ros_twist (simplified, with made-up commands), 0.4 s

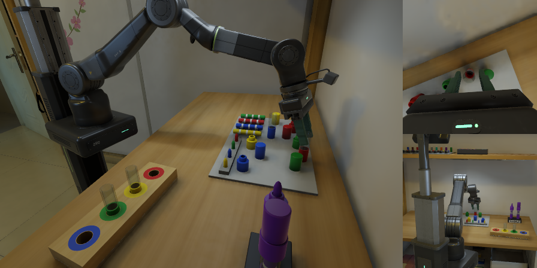R 840 184 85, 34 0 -94, -1 -100 0, 42. Base. Camera 934 -409 370, -55 71 -44, 81 59 -5

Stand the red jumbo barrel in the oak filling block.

twist: {linear: {x: -0.001, y: 0.001, z: 0.000}, angular: {x: 0.00, y: 0.00, z: 0.00}}
gripper: {position: 0.020}
cmd_vel: {linear: {x: 0.000, y: 0.000}, angular: {z: 0.000}}
